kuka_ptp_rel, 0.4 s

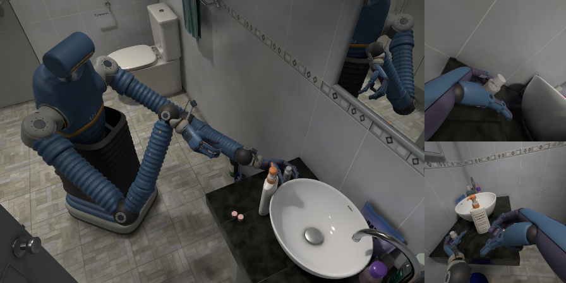R joints 70 14 -33 115 -1 -110 105, 834 -71 969, 68 39 -62, 50 -86 0, 38, tips 15 15 144, 24 68 142, 7 68 142, -9 31 70. L joints 69 7 -40 63 -18 -33 143, 1142 -11 794, 74 -67 -6, -67 -74 6, 58, tips 14 -5 143, 23 -78 142, 6 -78 142, -10 -78 137. Torso joints 158. Camera 1136 -853 1867, -27 64 -72, 94 35 -3

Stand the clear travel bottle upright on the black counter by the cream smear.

R: PTP_REL {A1 -0.02, A2 -0.06, A3 -0.07, A4 -0.02, A5 -0.06, A6 -0.02, A7 0.05}
L: PTP_REL {A1 -2.73, A2 5.64, A3 -0.37, A4 8.65, A5 4.13, A6 -2.84, A7 -1.69}
L: SET_thumb({thumb_x 1.2, thumb_y 0.0, thumb_z 0.0})
